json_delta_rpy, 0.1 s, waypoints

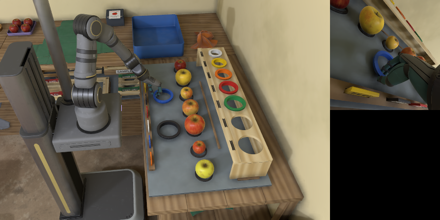R 346 205 32, 0 0 -100, 94 -35 0, 6, tips 13 28 104, 18 46 106, 4 47 105. Base. Camera 279 -925 1028, 7 71 -70, 99 -10 0

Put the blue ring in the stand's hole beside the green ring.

{"arm": {"position": {"x": 17.8, "y": -22.0, "z": 50.0}, "rotation": {"roll": 0.1, "pitch": 0.0, "yaw": 0.0}, "grip": 0.00, "thumb": {"thumb_x": 1.0, "thumb_y": 12.6, "thumb_z": -3.8}, "index": {"index_x": -0.2, "index_y": -7.8, "index_z": -3.2}, "middle": {"middle_x": 0.1, "middle_y": -3.9, "middle_z": -1.6}}, "base": {"forward": 0.0, "left": 0.1, "turn_left": 0.0}}
